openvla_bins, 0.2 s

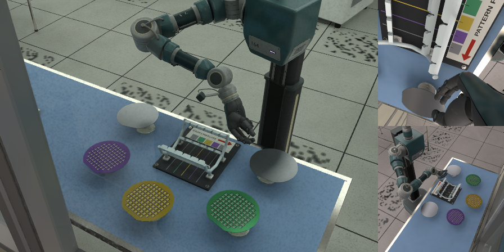R 200 34 1348, 61 61 -51, -9 69 72, 16, tips 15 31 124, 24 63 126, 7 62 125, -10 40 66, -21 39 60. Base. Camera 981, 0 -77 -64

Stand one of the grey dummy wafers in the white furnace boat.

130 138 132 128 128 128 43 128 128 128 128 128 128 128 128 128 128 128 128 128 128 128 128 128 128
